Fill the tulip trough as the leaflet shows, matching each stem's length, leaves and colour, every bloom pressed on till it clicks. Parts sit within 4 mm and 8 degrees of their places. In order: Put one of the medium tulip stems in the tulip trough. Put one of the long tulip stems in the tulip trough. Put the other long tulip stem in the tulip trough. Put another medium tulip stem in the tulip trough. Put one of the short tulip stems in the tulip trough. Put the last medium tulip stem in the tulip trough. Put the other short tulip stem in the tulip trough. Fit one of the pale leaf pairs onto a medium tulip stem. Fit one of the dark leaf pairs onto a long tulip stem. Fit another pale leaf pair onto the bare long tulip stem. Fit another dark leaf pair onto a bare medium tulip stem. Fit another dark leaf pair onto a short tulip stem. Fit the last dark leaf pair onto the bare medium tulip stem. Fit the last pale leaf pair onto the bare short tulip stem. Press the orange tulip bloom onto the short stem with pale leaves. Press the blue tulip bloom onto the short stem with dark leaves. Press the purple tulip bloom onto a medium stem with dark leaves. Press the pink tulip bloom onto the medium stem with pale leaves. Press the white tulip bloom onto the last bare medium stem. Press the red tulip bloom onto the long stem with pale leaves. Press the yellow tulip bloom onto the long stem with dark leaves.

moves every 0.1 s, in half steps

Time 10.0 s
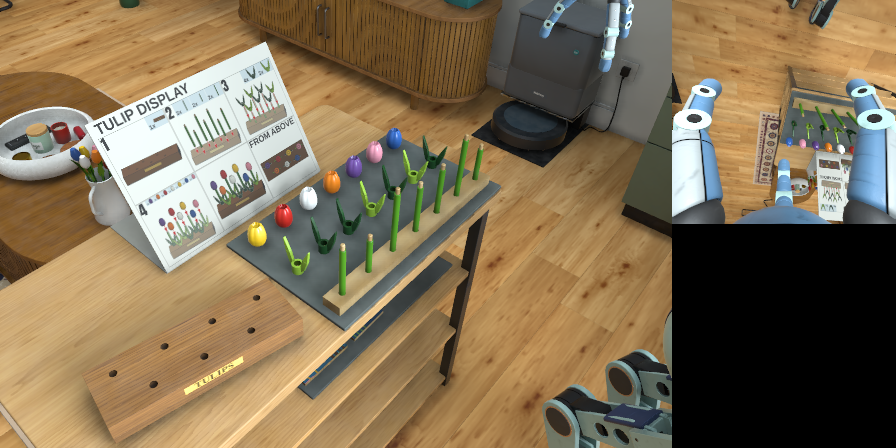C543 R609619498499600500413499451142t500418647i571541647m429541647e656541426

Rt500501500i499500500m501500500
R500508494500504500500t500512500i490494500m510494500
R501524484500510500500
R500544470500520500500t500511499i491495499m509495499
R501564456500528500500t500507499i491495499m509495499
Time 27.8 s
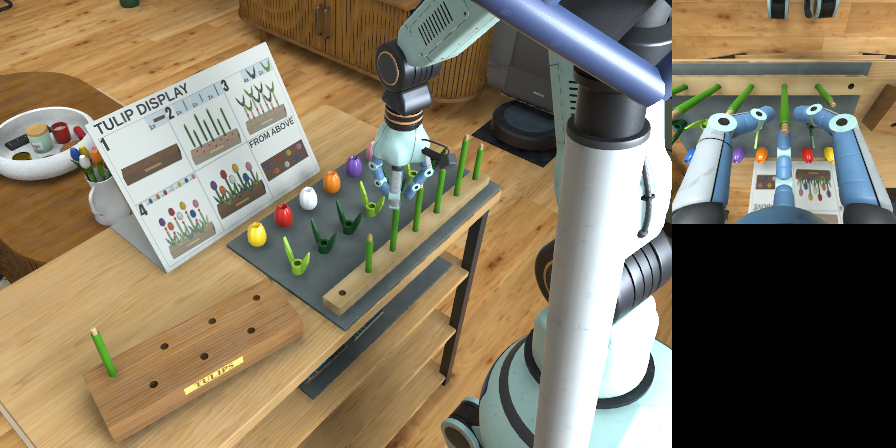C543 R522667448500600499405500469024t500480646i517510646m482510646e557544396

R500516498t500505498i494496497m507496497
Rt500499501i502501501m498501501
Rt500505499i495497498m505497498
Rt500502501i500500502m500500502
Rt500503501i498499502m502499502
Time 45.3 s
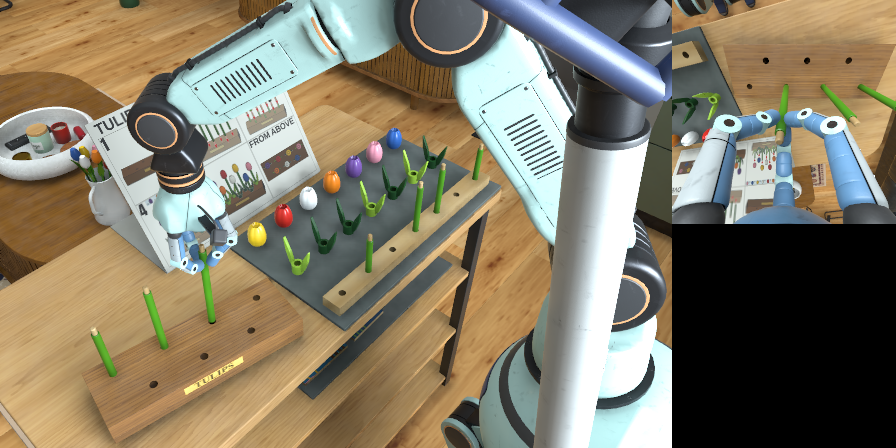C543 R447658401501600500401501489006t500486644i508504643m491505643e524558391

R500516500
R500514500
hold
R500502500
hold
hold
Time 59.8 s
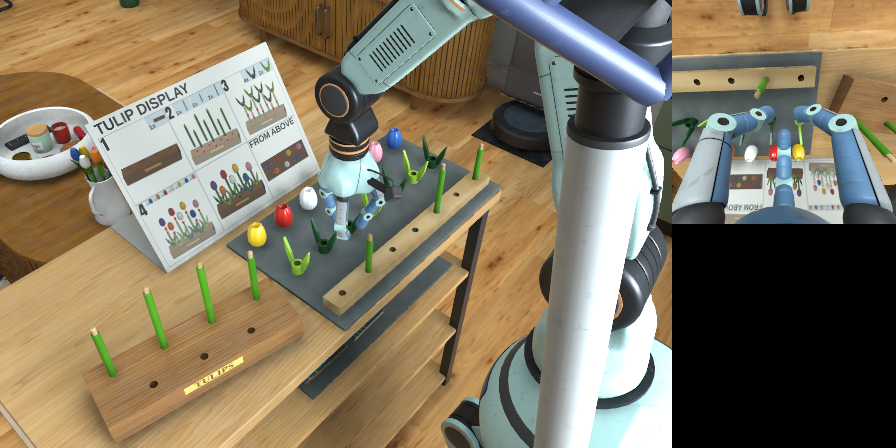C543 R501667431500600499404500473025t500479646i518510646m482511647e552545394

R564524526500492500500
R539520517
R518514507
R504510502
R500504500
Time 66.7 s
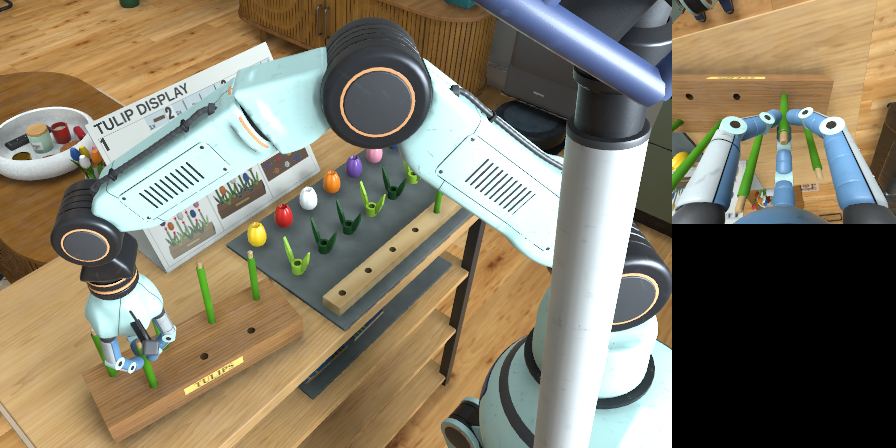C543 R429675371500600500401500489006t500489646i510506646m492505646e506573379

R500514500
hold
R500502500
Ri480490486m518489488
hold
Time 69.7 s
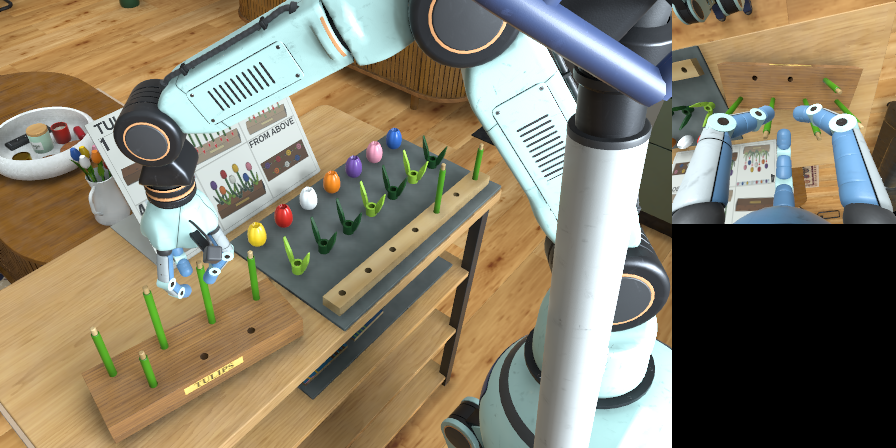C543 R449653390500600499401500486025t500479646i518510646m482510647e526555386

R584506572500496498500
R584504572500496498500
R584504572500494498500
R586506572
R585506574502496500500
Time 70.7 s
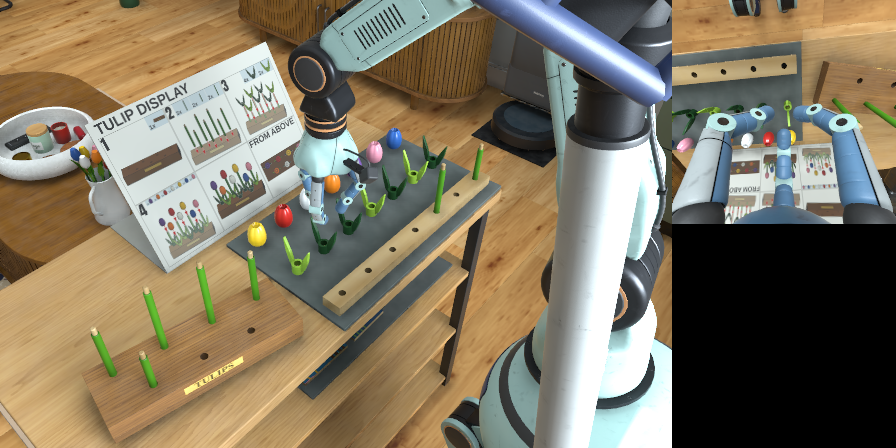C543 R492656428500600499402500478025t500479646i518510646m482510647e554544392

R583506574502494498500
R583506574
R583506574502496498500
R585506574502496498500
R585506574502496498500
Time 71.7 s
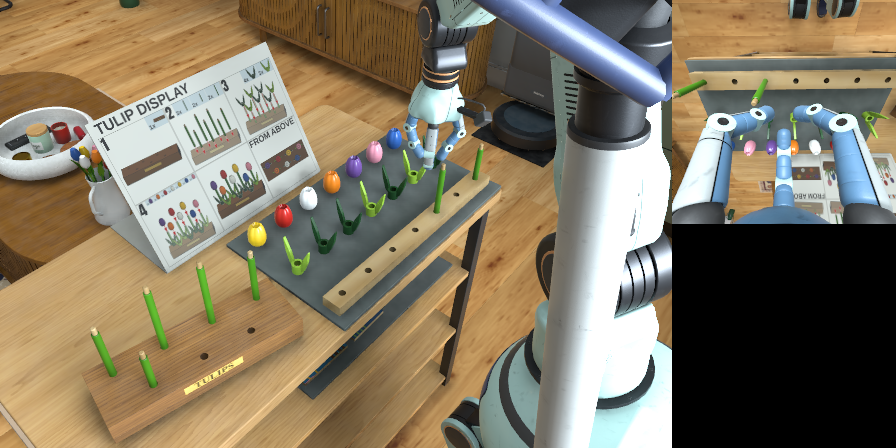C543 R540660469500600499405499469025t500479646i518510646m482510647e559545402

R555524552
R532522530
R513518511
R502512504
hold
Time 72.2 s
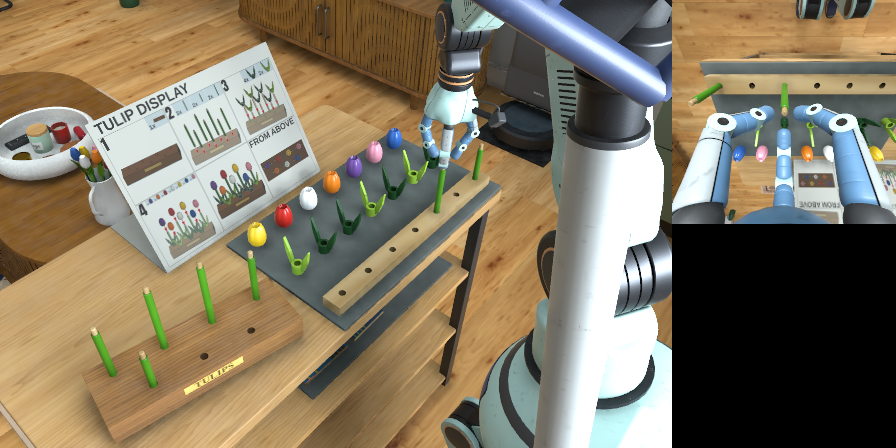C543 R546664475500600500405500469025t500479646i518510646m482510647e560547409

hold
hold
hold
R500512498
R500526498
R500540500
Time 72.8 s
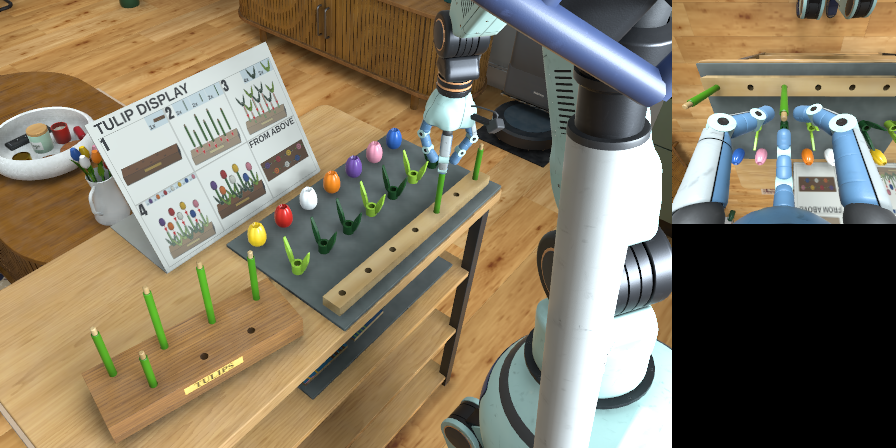C543 R546668475500600500405500469025t500479646i518510646m482510647e559548410

R500548500500500502500
R500542500t500504499i495497498m506497498
R500530500t500502500i498499500m501499500
R500514500t500505498i493496497m507496497
R500504500t500499501i502501501m499501501
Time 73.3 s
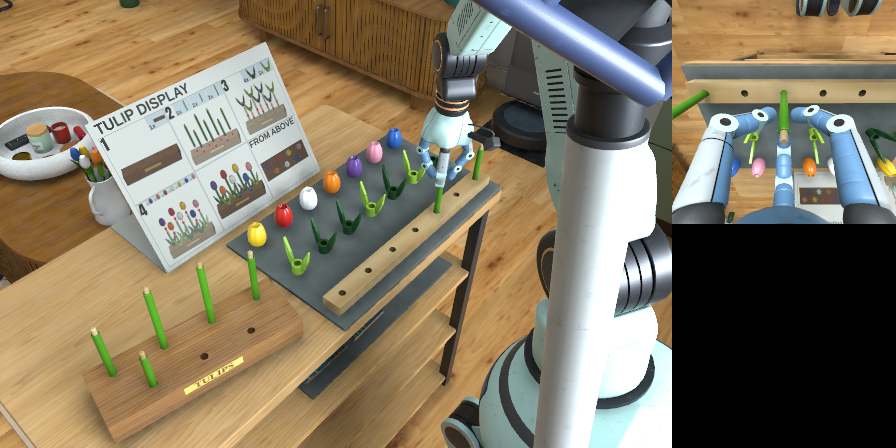C543 R546677475500600500405500469017t500482645i514508645m486508645e558551416

Rt500499501i501501501
Rt500502501i499500502m501499501
Rt500504500i498499501
Rt500505500i496498500m504498500
Rt500505500i496497500m504498500
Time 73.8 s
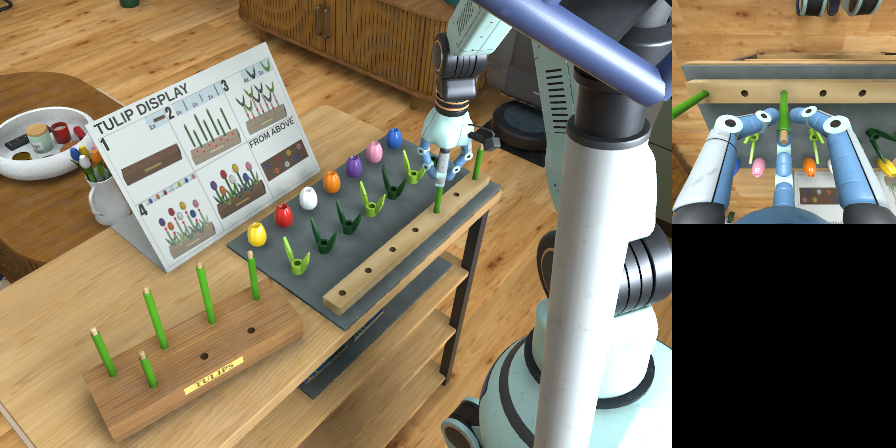C543 R546677475500600500405500469013t500485646i513508646m488507646e558551416

Rt500504500i496497500m504498500
Rt500505500i496497500m504498500
Rt500502499i497498498m503498498
Rt500508495i489494493m510494493
Rt500513492i482490488m517490488
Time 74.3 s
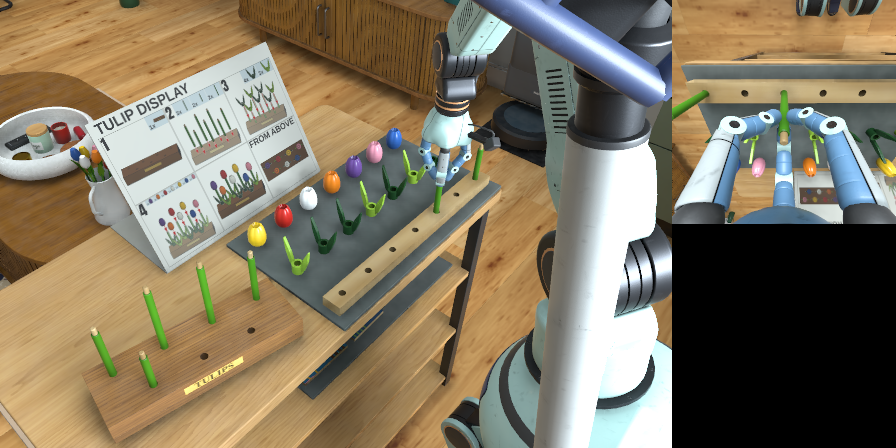C543 R546677475500600500405500469007t500488646i510506646m490506646e558551416

Rt500515491i480489487m519489487
Ri481489487
hold
hold
R500484500
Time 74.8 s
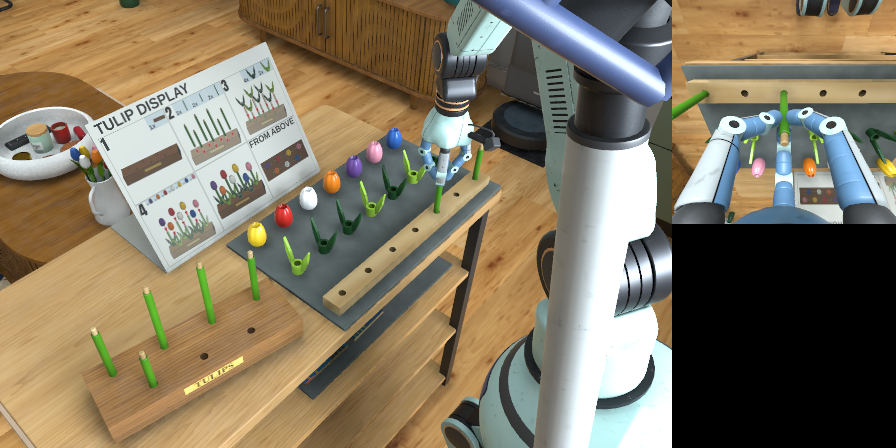C543 R546676475500600500405500469006t500489645i510506646m490505645e558551416

R498466498
R485456485
R468456470
R445466452500502500500
R428478439500504500500
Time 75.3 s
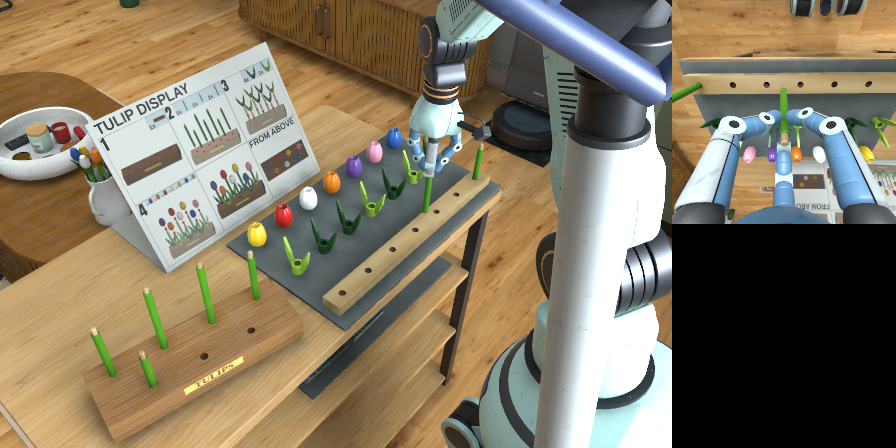C543 R539667469500600500405500470006t500489645i510506646m490505645e558547406

R422486433500504500500
R422490431498504500500
R420492431498506500500
R418492431500506502500
R420492429500504502500
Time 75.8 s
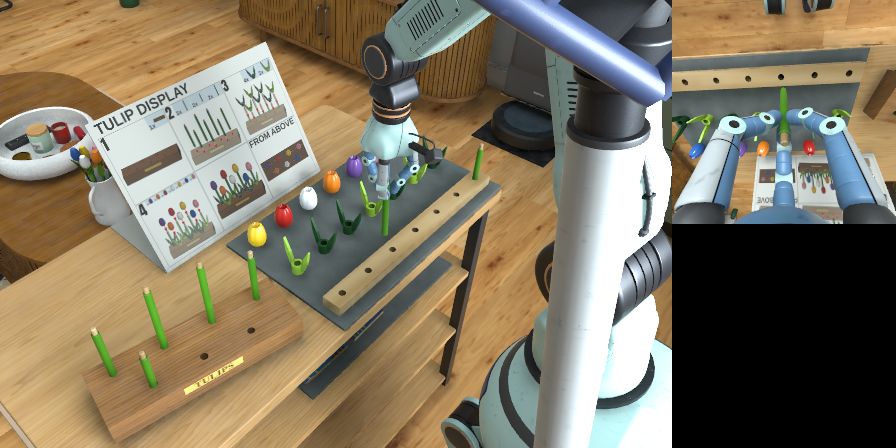C543 R516663447501600501403501475006t500489645i510506646m490505645e557544396

R420492429498504502500
R420492429498504502500
R420492431498504502500
R418492431498506502500
R420492431498506502500
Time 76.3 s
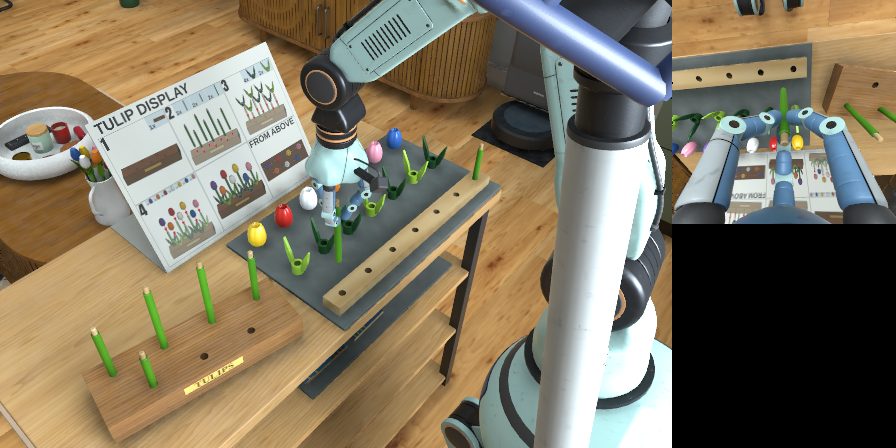C543 R494661428501600501402501479006t500489645i510506646m490505645e553544393

R418492429498504502500
R418492429498504502500
R418492431498506502500
R418492431
R418492429500504500500
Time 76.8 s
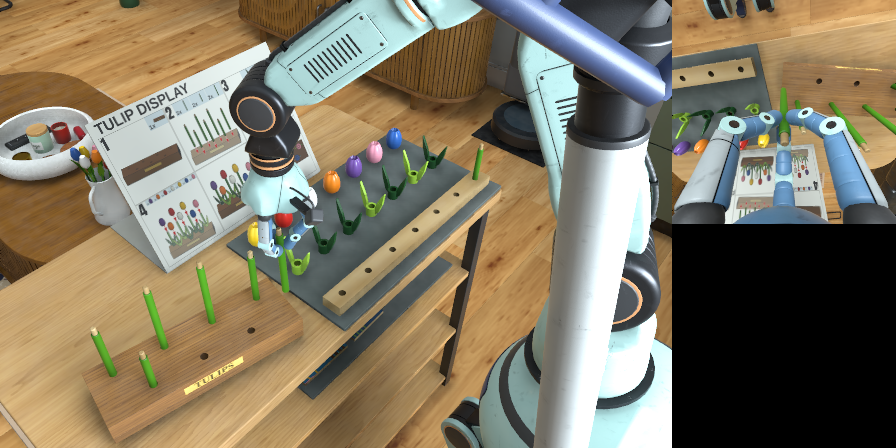C543 R473658408501600500401501483006t500489645i510506646m490505645e544547391

R418494429500506500500
R420494431498506502500
R420494431498504502500
R424496433498504502500
R430502437
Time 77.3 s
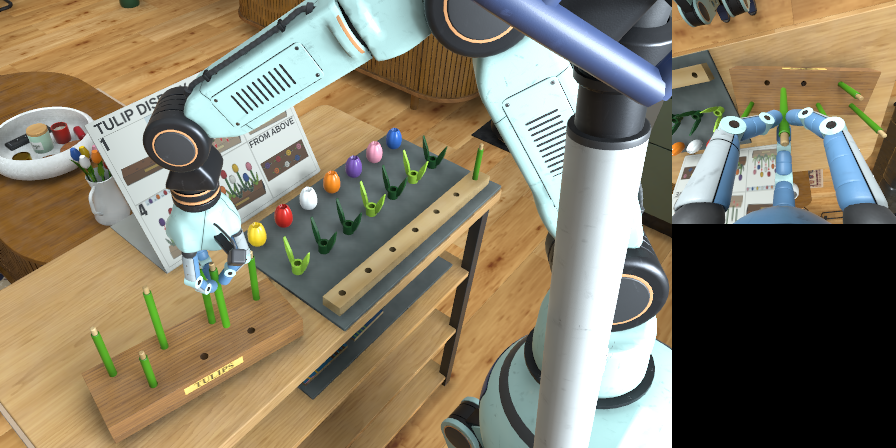C543 R452657389501600500401501488006t500489645i510506646m490505645e530553387

R449512455500502502500
R468518474
R485516487
R496510496
R500506500
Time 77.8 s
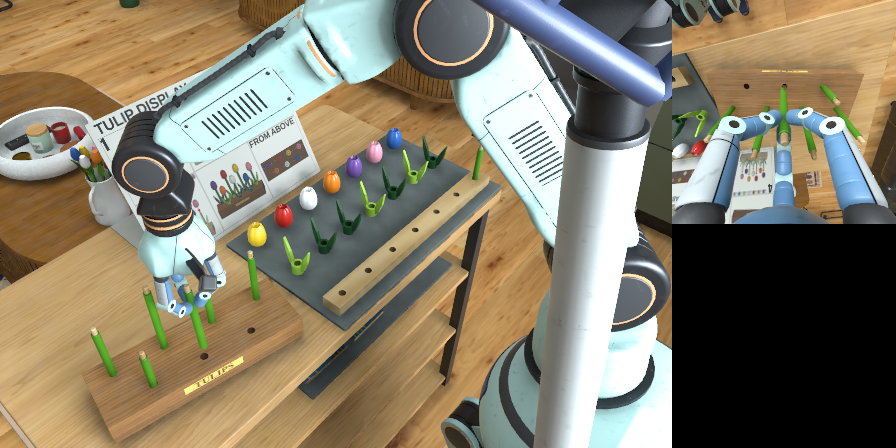C543 R446660383500600500401500488006t500489645i510506646m490505645e523557385

hold
hold
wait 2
R498516500
R496528502
R496528502
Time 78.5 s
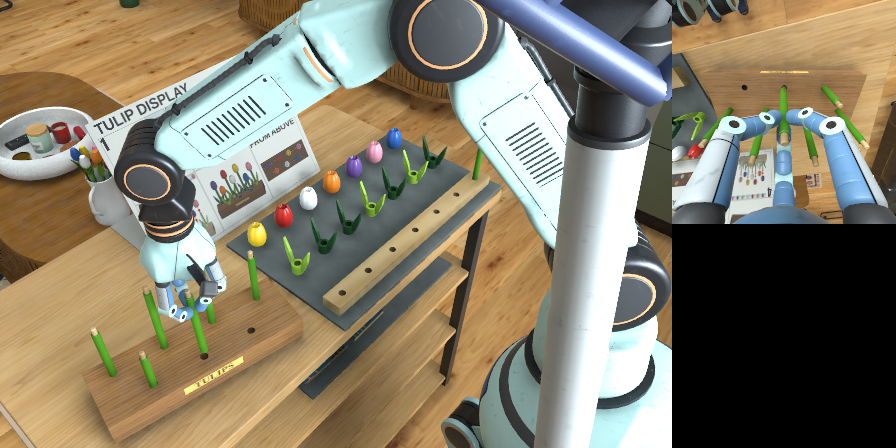C543 R445663384500600500401500488006t500489645i510506646m491505645e521559385

R498522500
R502520498
R500518500
R498510500
R500504500
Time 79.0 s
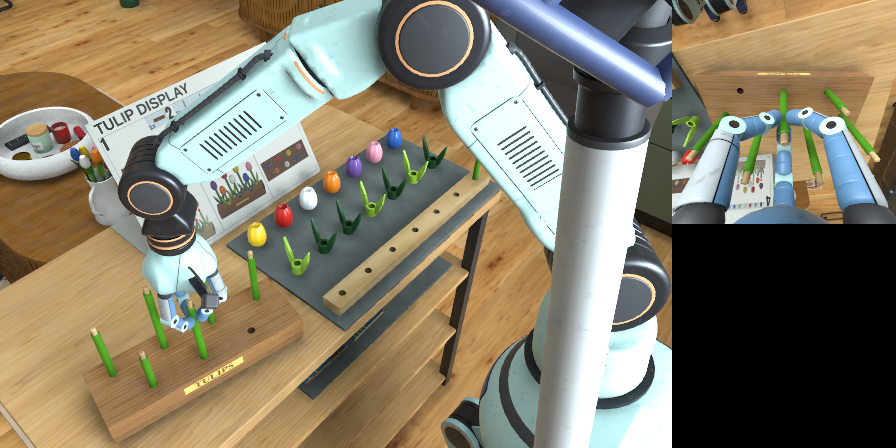C543 R445668384500600500401500488006t500489645i510506646m490505645e519560385

hold
hold
R502512500
R504524500500500502500
R504526498500500504500
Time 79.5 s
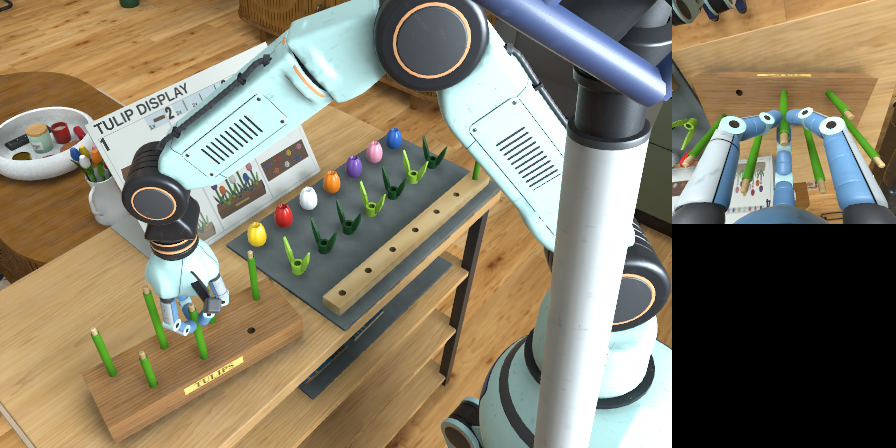C543 R445671384499600500401499488006t500489645i510506646m491505645e518561385

R502520498t500510495i485493491m514493492
R500512500t500504498i495497497m505497497
Rt500499500i501500500m499500500
Rt500497500i503501500m497501500
Rt500495500i504502500m496502500
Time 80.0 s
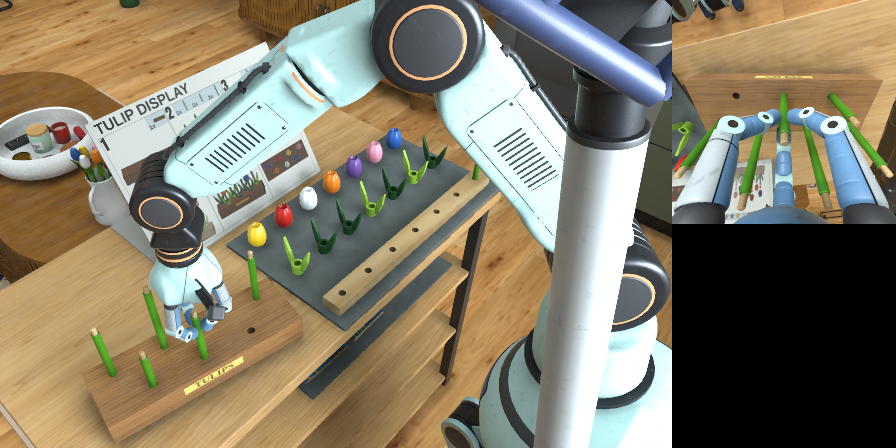C543 R445674384498600500401498488009t500488646i511506646m489506646e518561385

Rt500494500i505503500m495503500
hold
Rt500497501m497502501
hold
hold
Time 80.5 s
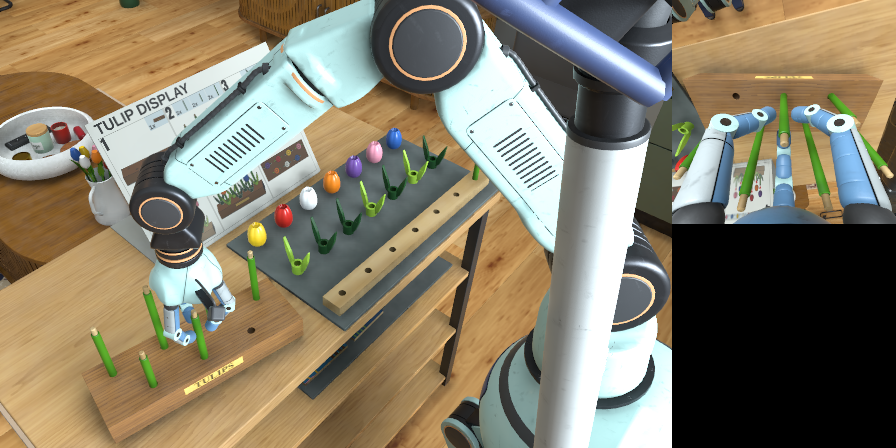C543 R445674384498600500401498488021t500481646i516509646m484509646e518561385

hold
R500482500t500498500i502501500m498501500
R502460500
R504434502
R509420509
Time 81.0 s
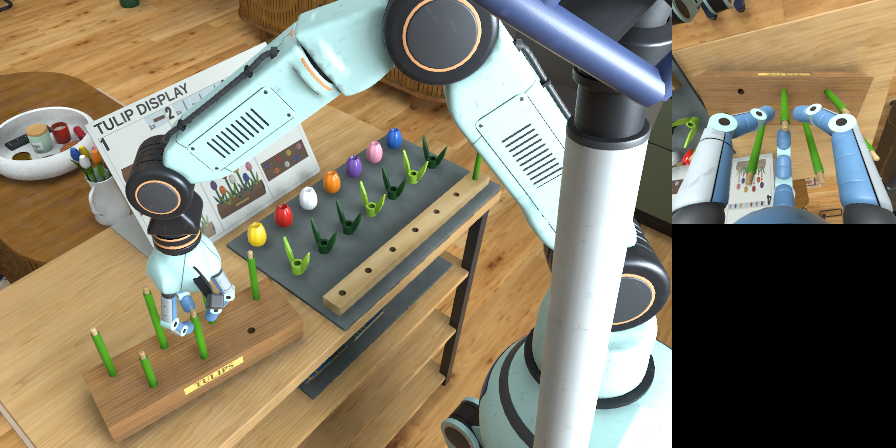C543 R446666384498600500401498488025t500479647i518510646m482510647e522558385

R526428526
R545448543
R564474560500498498500
R576494569500496498500
R579504573500496498500
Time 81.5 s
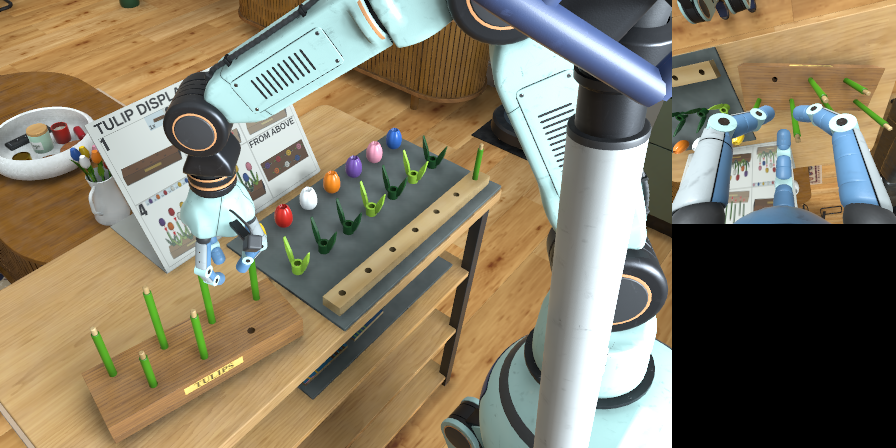C543 R459654396498600500401498487026t500479647i518510646m482510647e536550389

R579510573500496498500
R579512573502496498500
R578510571502496498500
R578510571
R579510573500496498500
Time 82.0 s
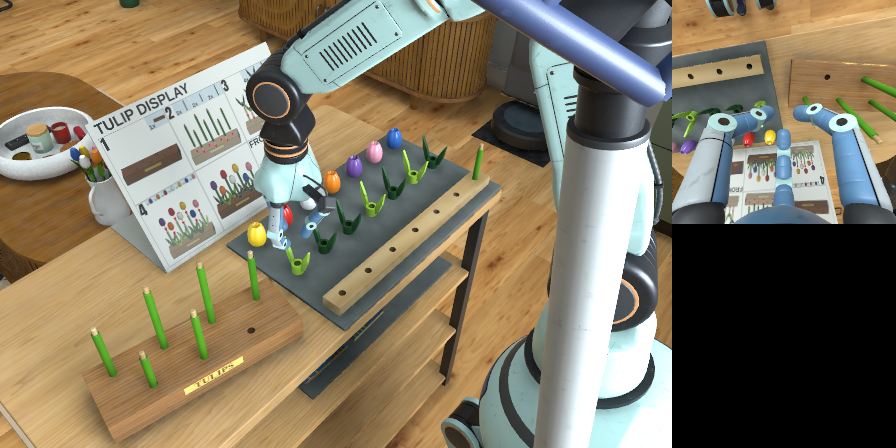C543 R481657417498600500401498484026t500479647i518510646m482510647e549545392

R579510573500496498500
R579510573502496498500
R579510573502496498500
R579510573502496498500
R579512573
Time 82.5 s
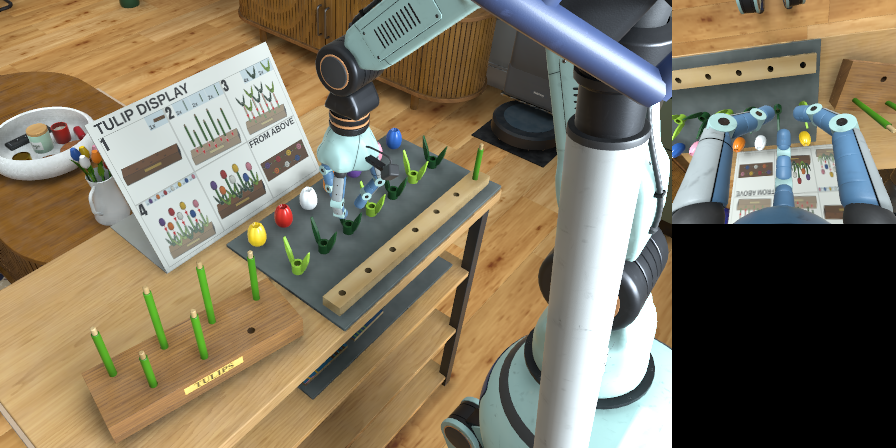C543 R500659435498600500402498480026t500479647i518510646m482510647e556543393

R579512573502496498500
R579512573
R579510575500496498500
R577510575500496498500
R579512575502496498500
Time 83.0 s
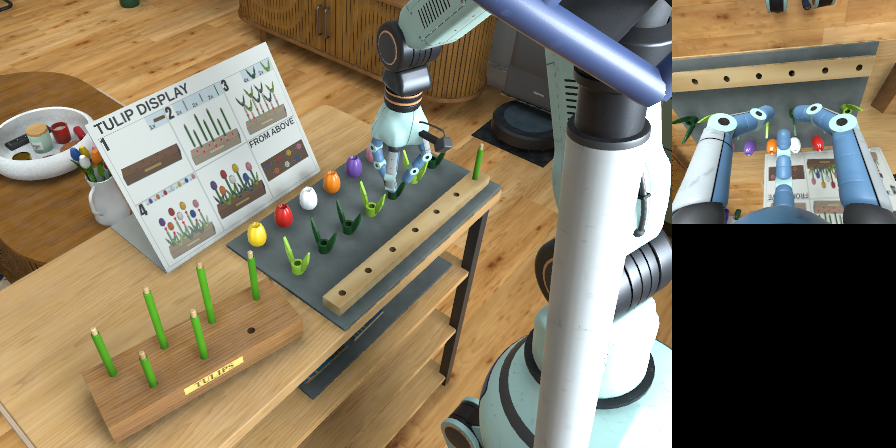C543 R524663457498600499403498476026t500479647i518510646m482510647e557545399

R579512573502496496500
R579510573
R579512575502496498500
R577512575
R579512575500496498500
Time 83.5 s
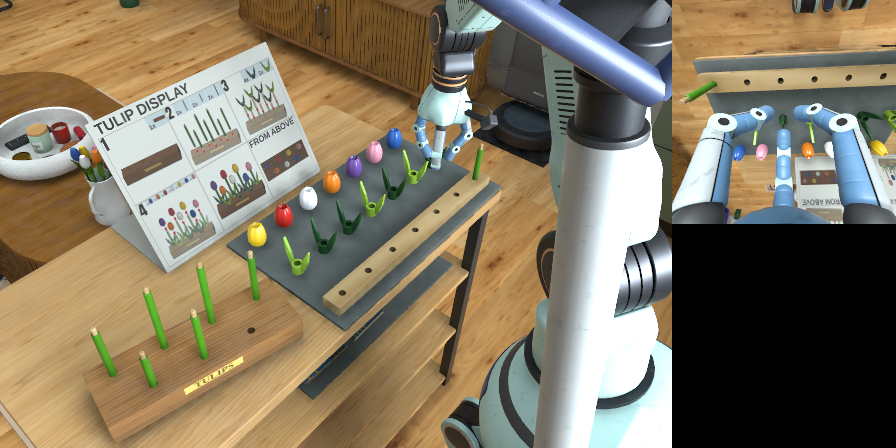C543 R543665476499600500404499473026t500479647i518510646m482510647e559548411

R579512575500496498500
R577512575502496498500
R576512571
R568516565502498498500
R553518552500498498500
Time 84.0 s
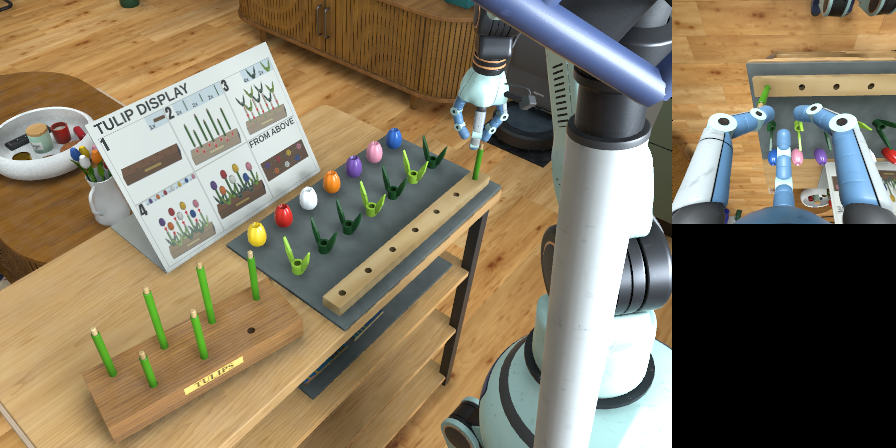C543 R564668496499600500405499470026t500479647i518510646m482510647e565556427

R532518532
R515514515
R504508504
hold
hold
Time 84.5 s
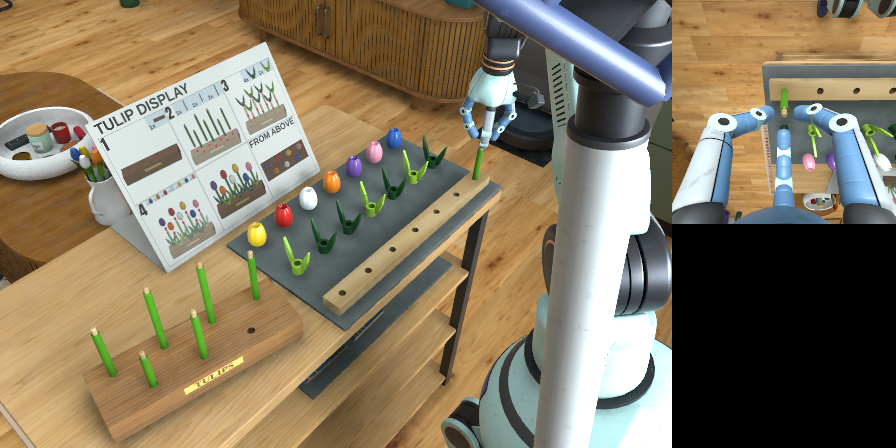C543 R571672502500600500405500469026t500479647i518510646m482510647e567559431

hold
hold
R500514500
R498528502502498500500
R498540502
R498548500t500501500m501500500
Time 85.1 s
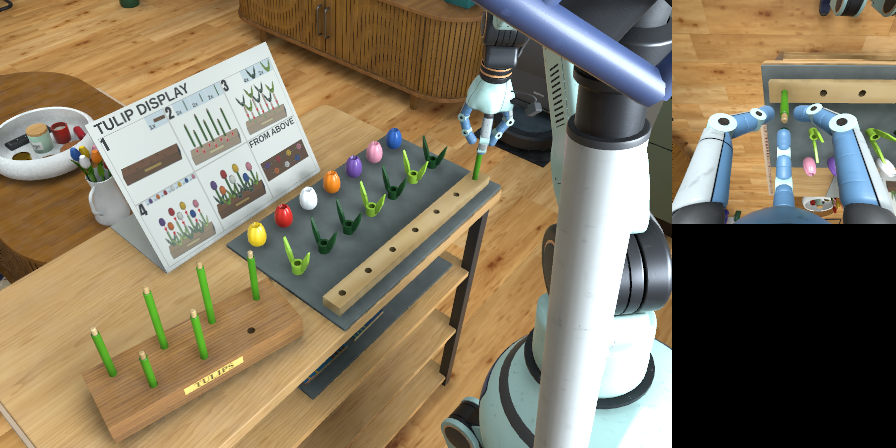C543 R570677502500600501405500468026t500479647i518510646m482510647e567561433

R498542500t500505498i495497498m506497498
R500530500t500502500i498499500m502499500
R500516500t500506498i493496497m507496497
Rt500498501i502501501m499501501
Rt500499501i501501501
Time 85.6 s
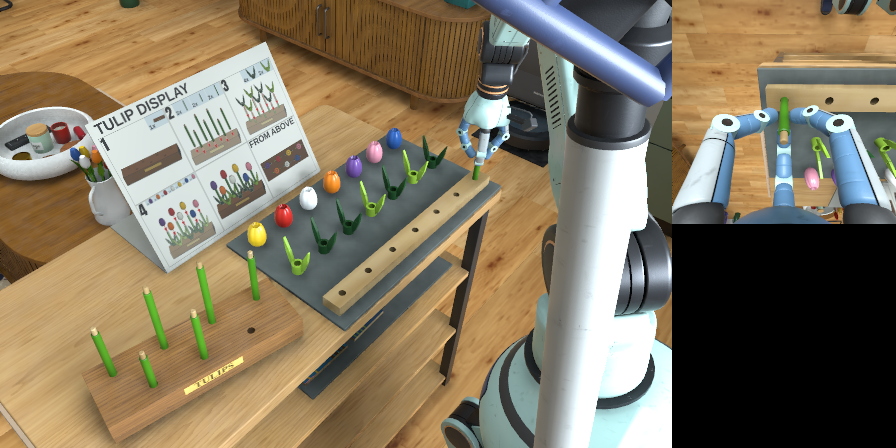C543 R570684502500600501405500468016t500483646i514508645m486508645e566564437

Rt500502501i499500502m501499502
Rm503498501
Rt500505500i496498500m504497500
Rt500505500i496497500m505497500
Rt500505500i496497500m505497500
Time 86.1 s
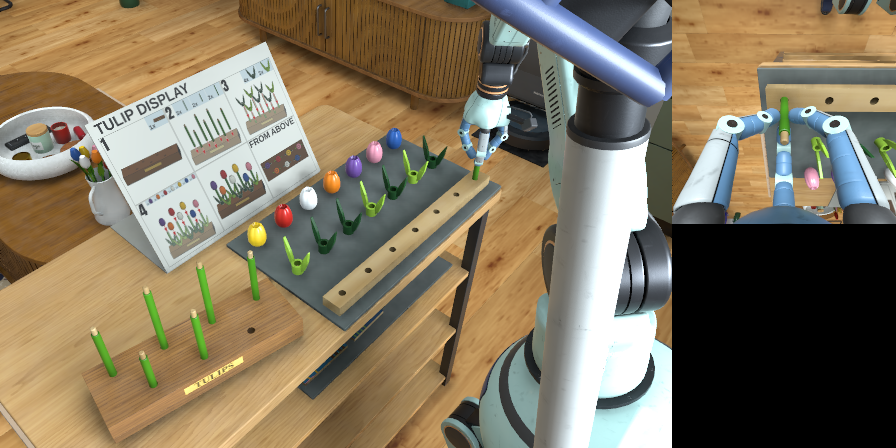C543 R570684502500600501405500468011t500487647i513507647m488506647e566564437

Rt500505500i496498500m505497500
Rt500503498i495498497m505497497
Rt500509494i488493492m513493491
Rt500514491i481489486m520489485
Rt500515491i480489486m520489485
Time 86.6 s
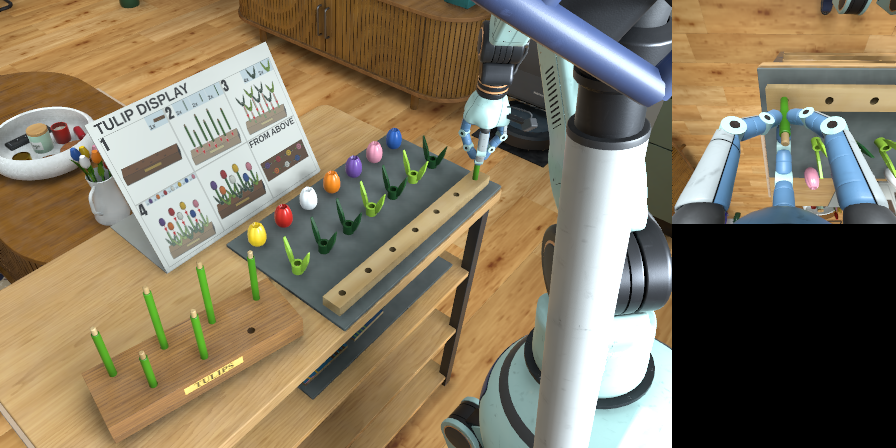C543 R570684502500600501405500468006t500489646i511506646m491505646e566564437

Ri481489487m519490486
Rt500514492m519490487
hold
hold
R500482500
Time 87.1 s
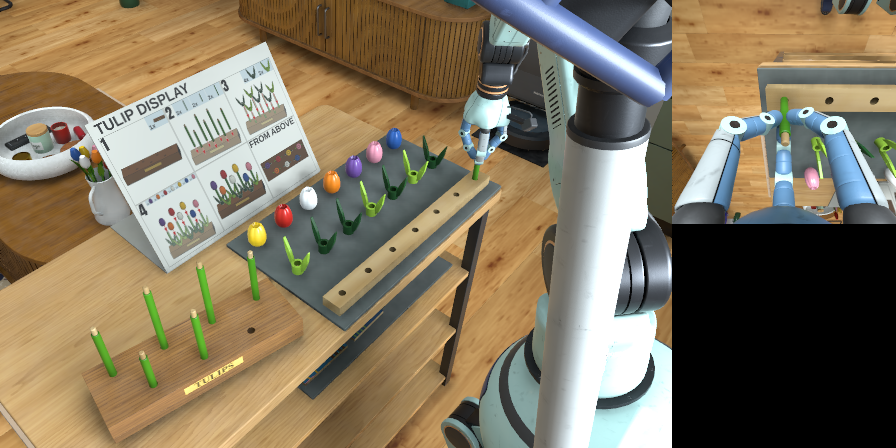C543 R570684502500600501405500468006t500489646i511506646m491505646e566564437

R496464498
R483456485
R466456468
R445466448500502500500
R430478433498504500500
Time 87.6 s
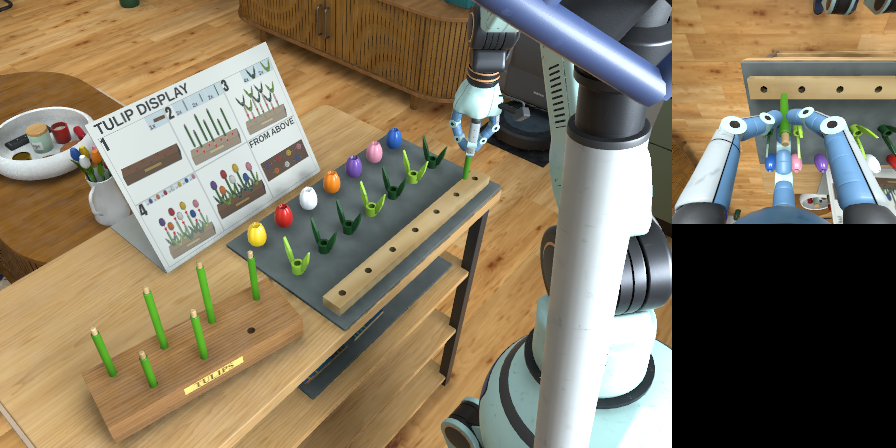C543 R563674495500600501405500469006t500489646i511506646m491505646e563557427

R423486427498506500500
R421488425
R421490425498504500500
R421490425498506500500
R423490425
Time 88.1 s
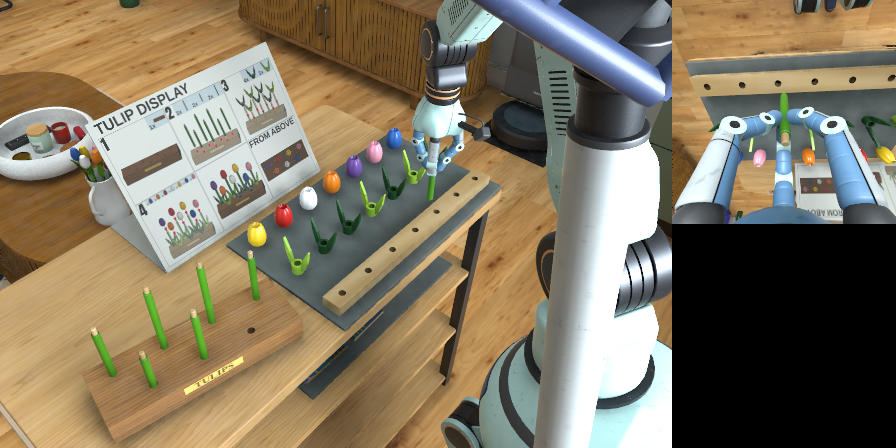C543 R540670472501600501403501474006t500489646i511506646m491505646e557549412

R421492425500504502500
R421492425500504502500
R421490425498504502500
R421490427498506502500
R421490427498506502500
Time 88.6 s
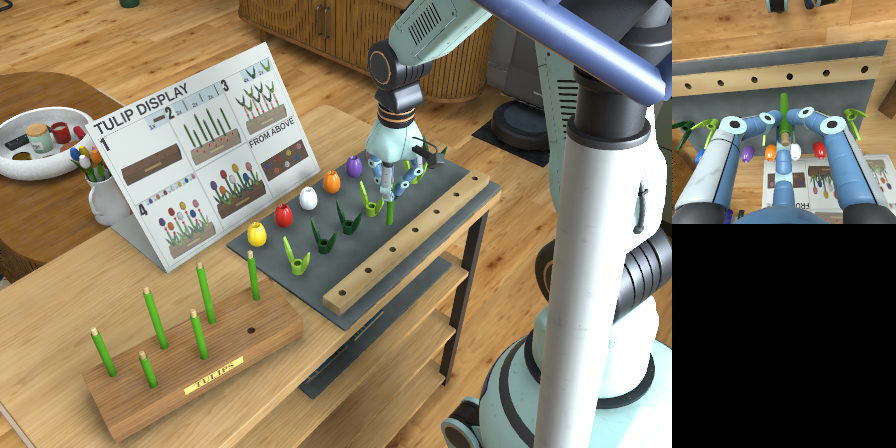C543 R518668452501600501402501479006t500489646i511506646m491505646e555546400

R423490427498504502500
R421492425498504502500
R421492427498504502500
R419490427498504502500
R419490425498504502500
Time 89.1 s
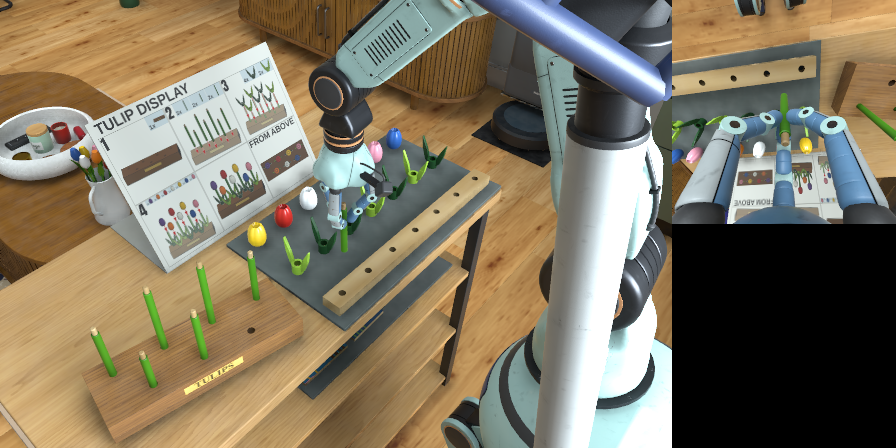C543 R499665433501600501402501482006t500489646i511506646m491505646e552545395

R419492425498504502500i480490487
R419492427498506502500
R421492427
R419490427498504500500
R419492425498506500500
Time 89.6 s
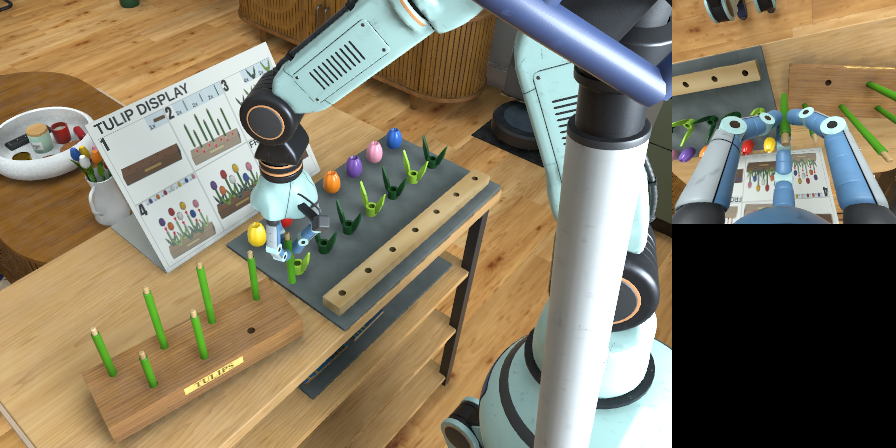C543 R476662410501600500401501487006t500489646i511506646m491505646e543547392

R422500429
R430508435498504502500
R449518453
R470526472
R489524489
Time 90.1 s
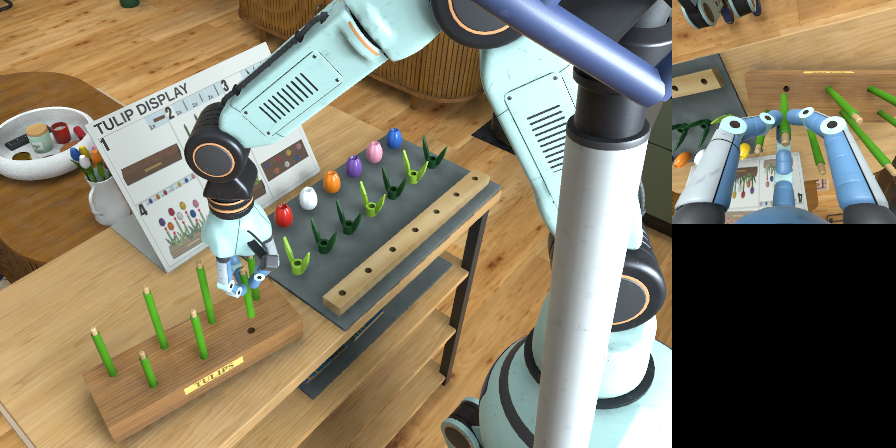C543 R462666397501600500401501489006t500489646i511506646m491505646e532552390

R496514498
R500506500
hold
R500502500
hold
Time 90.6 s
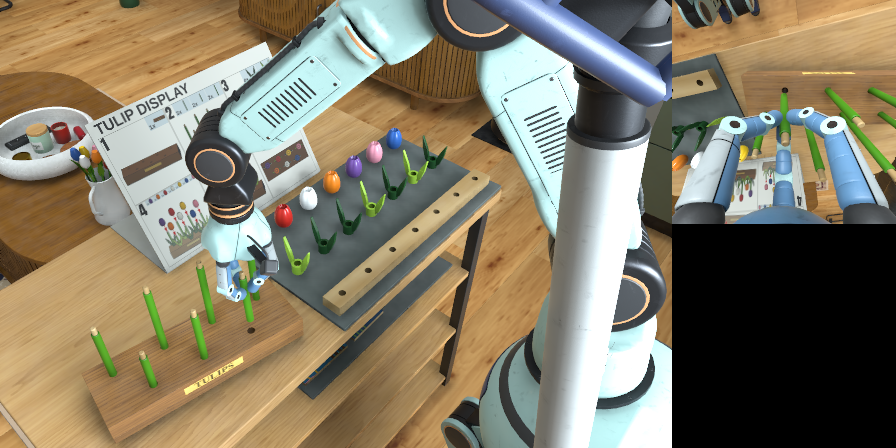C543 R462668397500600499401500489006t500489646i511506646m491505646e531553390

hold
hold
R498510500
R498522498
R498526498
R500522500
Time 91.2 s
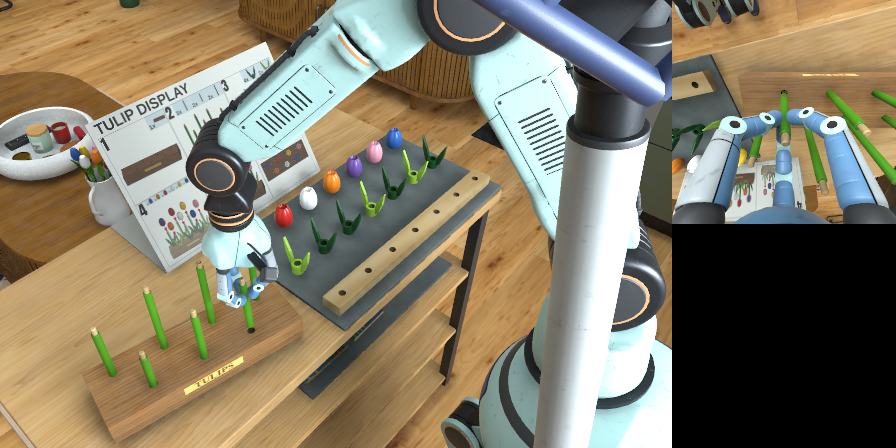C543 R462671397501600499401500489006t500489646i511506646m491505646e529554390

R500518500
R500516500
R500514500
R500512500
R500508500m520491487
